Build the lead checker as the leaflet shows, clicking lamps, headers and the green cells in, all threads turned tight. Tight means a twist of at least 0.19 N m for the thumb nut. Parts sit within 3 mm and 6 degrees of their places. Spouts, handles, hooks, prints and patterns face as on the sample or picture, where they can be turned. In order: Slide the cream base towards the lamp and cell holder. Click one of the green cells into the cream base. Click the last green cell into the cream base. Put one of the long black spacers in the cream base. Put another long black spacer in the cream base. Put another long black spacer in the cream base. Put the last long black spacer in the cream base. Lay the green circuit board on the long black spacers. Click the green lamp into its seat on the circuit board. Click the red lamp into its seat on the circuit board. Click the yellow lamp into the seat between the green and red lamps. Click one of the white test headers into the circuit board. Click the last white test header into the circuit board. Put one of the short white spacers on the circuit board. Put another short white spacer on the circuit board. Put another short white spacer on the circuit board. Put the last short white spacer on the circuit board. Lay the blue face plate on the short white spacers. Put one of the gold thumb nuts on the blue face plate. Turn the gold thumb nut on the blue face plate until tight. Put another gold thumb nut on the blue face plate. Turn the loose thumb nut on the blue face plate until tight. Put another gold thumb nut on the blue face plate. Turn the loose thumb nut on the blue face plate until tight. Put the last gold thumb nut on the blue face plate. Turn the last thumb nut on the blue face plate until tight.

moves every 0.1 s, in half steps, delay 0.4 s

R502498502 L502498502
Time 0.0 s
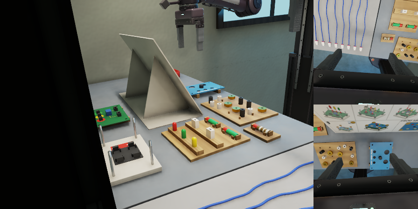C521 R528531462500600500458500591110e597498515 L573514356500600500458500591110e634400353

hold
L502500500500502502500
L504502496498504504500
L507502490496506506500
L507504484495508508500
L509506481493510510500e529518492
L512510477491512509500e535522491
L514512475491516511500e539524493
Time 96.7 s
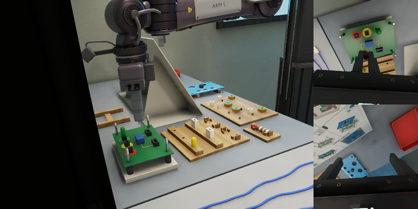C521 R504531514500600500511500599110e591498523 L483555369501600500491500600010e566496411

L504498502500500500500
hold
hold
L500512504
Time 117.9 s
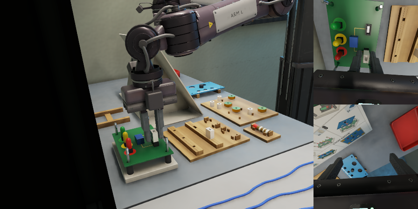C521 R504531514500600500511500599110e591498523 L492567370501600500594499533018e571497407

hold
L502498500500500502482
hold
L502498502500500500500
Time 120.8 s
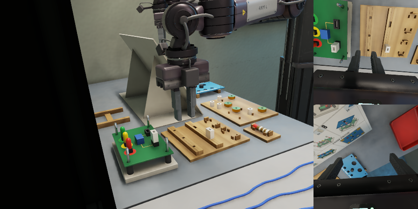C521 R505531514500600500511500599110e591498523 L514560378500600500593500537024e589499423

Le500498502
L502498500500500500500
hold
L502500500
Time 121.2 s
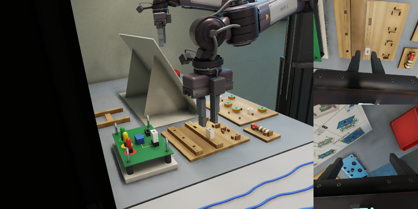C521 R505531514500600500511500599110e591498523 L527568382500600500592500540024e602497427

L502514502
L502526502500500500495
L504530500
L504528500498500502500
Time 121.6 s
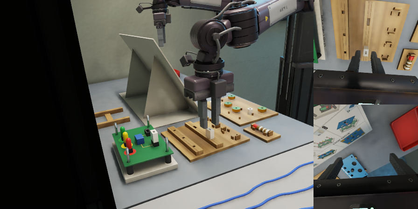C521 R504531514500600500511500599110e591498523 L527568382500600500591499540024e602496427

L502516500
hold
hold
L502498502500500500481
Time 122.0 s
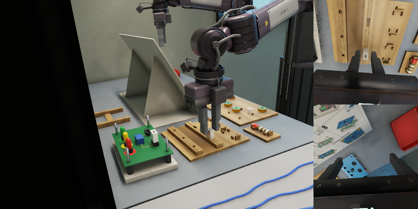C521 R505531514500600500511500599110e591498523 L527573382501600500591499541024e602497425

hold
hold
hold
hold
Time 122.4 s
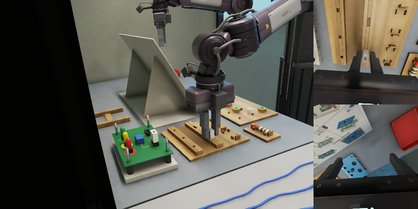C521 R505531514500600500511500599110e591498523 L527576382500600500591500540019e603496423

hold
L502478500
L502458500
L498450502498502500500
L488452501496506498500
L462460497494512498500
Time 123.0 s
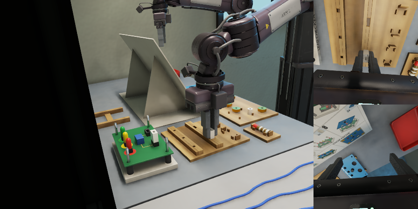C521 R504531514500600500511500599110e591498523 L527575382500600500591500540011e603496423

L430464495494516498500
L408464499496520498500
L394464502500518500500
L391474504504506502500
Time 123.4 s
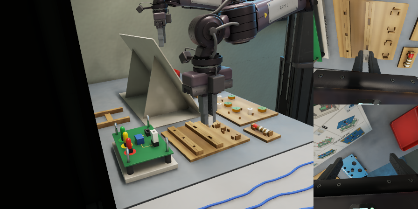C521 R505531514500600500511500599110e591498523 L525565382501600498593500538011e603496426

L399486505506492502500
L423496504506488502500
L450502500504490502500
L478502500502494502500
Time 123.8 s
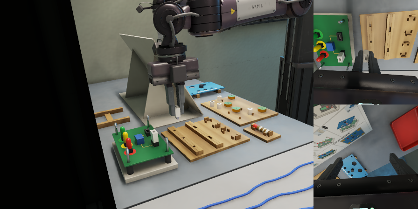C521 R504531514500600500511500599110e591498523 L504558382501600496597500526011e588499418

L496498502
hold
hold
hold
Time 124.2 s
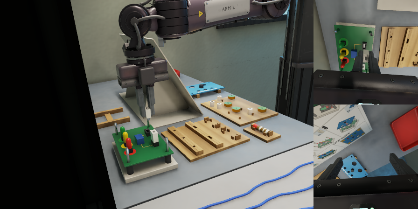C521 R504532514500600500511500599110e591498523 L488558382501600500595499532011e572498414

hold
L500502502
L498506502500500502500
L500514502
L504522502
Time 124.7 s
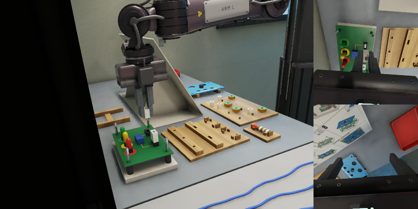C521 R505531514500600500511500599110e591498523 L488558383500600500594500533011e572498414

L502524502
L502524500
L502520500
L504514502
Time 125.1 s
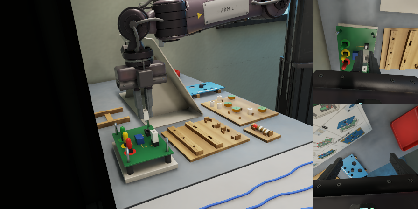C521 R504531514500600500511500599110e591498523 L487560383500600500594500533011e572497414

L502510502
L502512502
hold
hold
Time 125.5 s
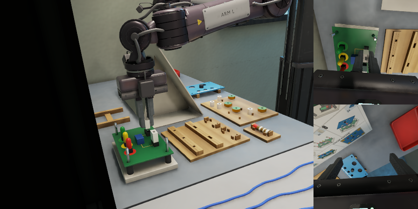C521 R504531514500600500511500599110e591498523 L488565383500600500594500533011e572497412

hold
L502502502500500500510
L502502502500500500507
hold
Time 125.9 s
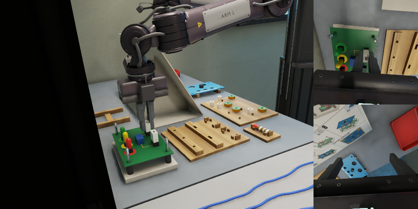C521 R505531514500600500511500599110e591498523 L488567383500600500594500533011e572497411

hold
L502500500
L502496500
L502492502
L502474502
L502458500
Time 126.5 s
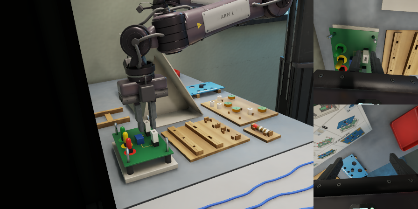C521 R504532514500600500511500599110e591498523 L488568383500600500594500533021e571497411

L502466502
L502484504
L502494502
hold
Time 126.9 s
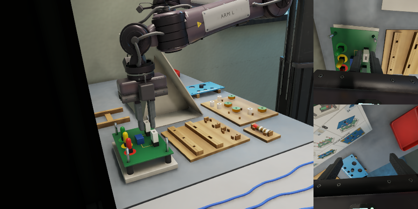C521 R504531514500600500511500599110e591498523 L488565383500600500594500533018e572497412

L502498500500500500482
hold
hold
hold
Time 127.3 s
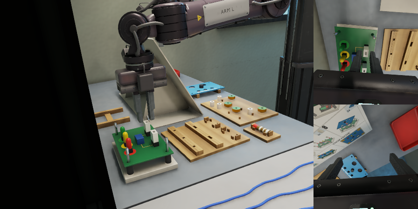C521 R504531514500600500511500599110e591498523 L488561383500600500594500533018e572497413

hold
hold
hold
L502506502
L504516502
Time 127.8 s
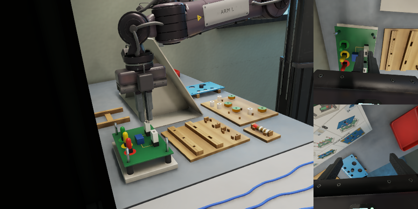C521 R504531514500600500511500599110e591498523 L487561383500600500594500533001e571497413

L504524502
L504530502
L504530502
hold
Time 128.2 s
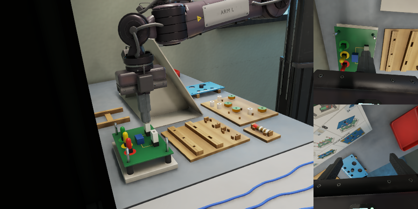C521 R504531514500600500511500599110e591498523 L487562383500600500594500533000e571497413

hold
hold
L504510502
L506492502500500500526
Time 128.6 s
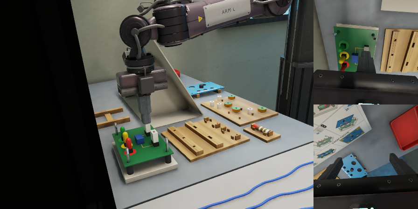C521 R505531514500600500511500599110e591498523 L488563383499600499594501533000e571497412

L521482510498500500500
L543476521496498500500
L575480540496488500500
L600488555498476500500
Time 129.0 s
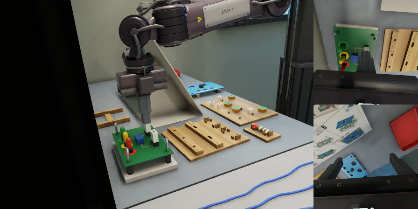C521 R504532514500600500511500599110e591498523 L488563383500600500594500533000e571497412

L609500566500464500500
L605510572500452500500
L596516579500444498500
L592520585500442498500
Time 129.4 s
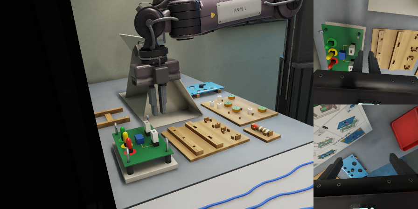C521 R504531514500600500511500599110e591498523 L499559388500600497592501539019e581499417

L590522591502444500500
L585524594502448502500
L577524596502454502500
L571522593502462502500
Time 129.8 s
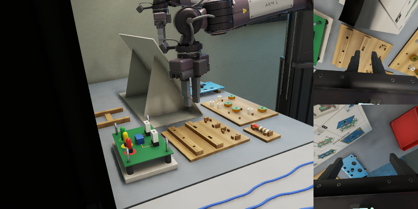C521 R505531514500600500511500599110e591498523 L522561405502600498571501570026e606496423

L553516574502474502500
L537510549502486502500e511490481
L518504525502494500500
hold
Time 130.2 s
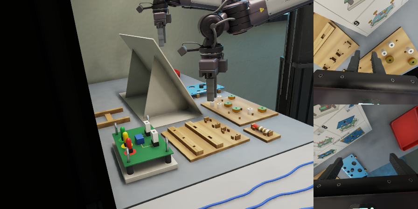C521 R505531514500600500511500599110e591498523 L540567425501600499540501592026e624487416

hold
hold
hold
L502500500
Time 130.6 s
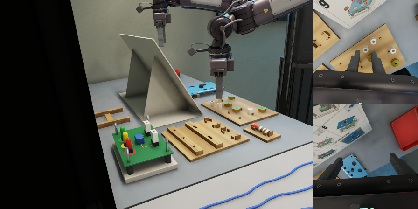C521 R504531514500600500511500599110e591498523 L546569434500600500530500595026e628484410

hold
L502502498
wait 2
L502498502
hold
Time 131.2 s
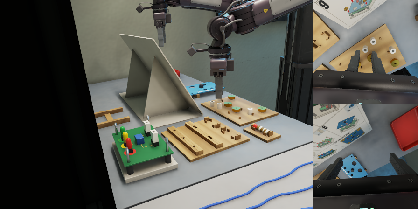C521 R504531514500600500511500599110e591498523 L546569434500600500531500595026e628484411

L502508500
L502524500
L502534500500500502496
L502536500
L502526500
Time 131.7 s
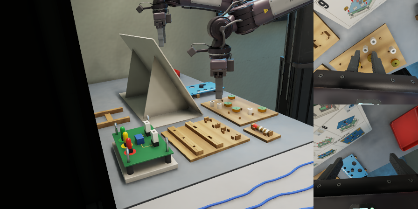C521 R505531514500600500511500599110e591498523 L546569434500600500531500595026e628484411

L502510500
L502502500
L502500500500498500478
hold
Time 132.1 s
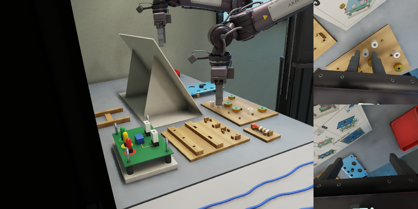C521 R504531514500600500511500599110e591498523 L546576434499600500531500595026e627485413

hold
hold
hold
hold
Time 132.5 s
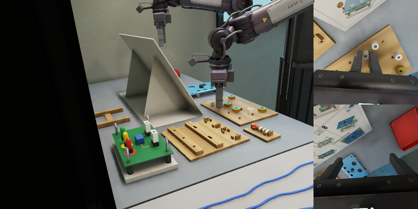C521 R504531514500600500511500599110e591498523 L546577434499600500530500595014e627486414

L502478500
L502456500
L502450500500502498500
L498456494
L480466472498504498500
L464474447498506498500
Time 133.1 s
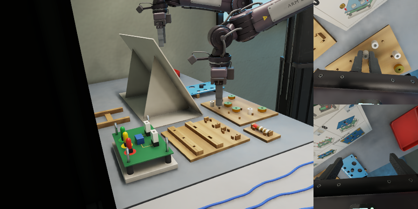C521 R504531514500600500511500599110e591498523 L546574434499600500530500595014e627485413

L447478426498506496500
L438482411
L433484405498500498500
L433484405498496498500
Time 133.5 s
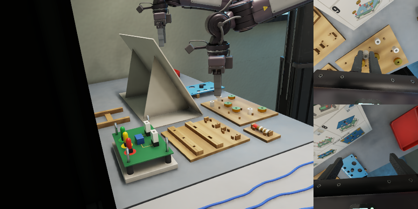C521 R505531514500600500511500599110e591498523 L543565430501600499533500595014e628484411

L431484405498494498500
L429486405498490500500
L429488405498484500500
L427488406500480500500
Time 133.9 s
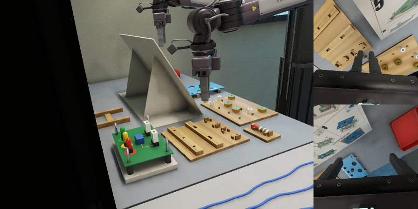C521 R504531514500600500511500599110e591498523 L527561408504600499533500594014e614493424

L424488410500474502500
L424490412498468504500
L422492414498462504500
L420494416500458504500
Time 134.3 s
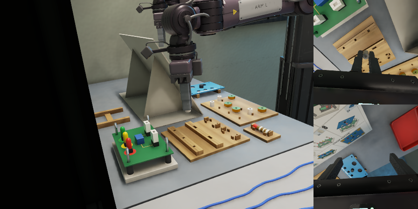C521 R504531514500600500511500599110e591498523 L513559390505600499524500597014e598498423

L422498418498454504500
L427500425498454506500
L444500442498464506500
L465500463498478504500
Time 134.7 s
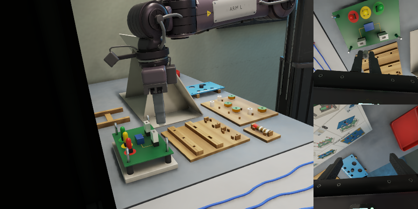C521 R504531514500600500511500599110e591498523 L495558370503600500499500600014e576498414

L485500483498490502500
hold
hold
hold
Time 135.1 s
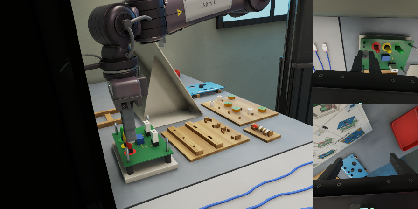C521 R504532514500600500511500599110e591498523 L480558355500600501469500595014e557492405

hold
hold
L502496502
hold
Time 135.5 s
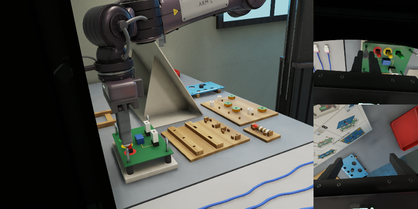C521 R505531514500600500511500599110e591498523 L479558354500600500467500594014e554490403

L502496504
hold
hold
hold
